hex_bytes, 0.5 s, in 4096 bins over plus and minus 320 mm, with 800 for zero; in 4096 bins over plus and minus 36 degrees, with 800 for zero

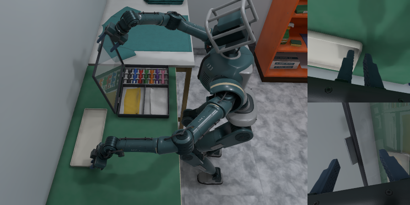R -248 807 1109, -68 74 2, 74 68 -1, 72. L -288 1118 596, -53 85 2, -2 1 -100, 18. Base. Camera 1148, 0 75 66, 100 0 0

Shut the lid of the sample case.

7FE8439288197ED7ED5877F67FD6888008008008B2800800800
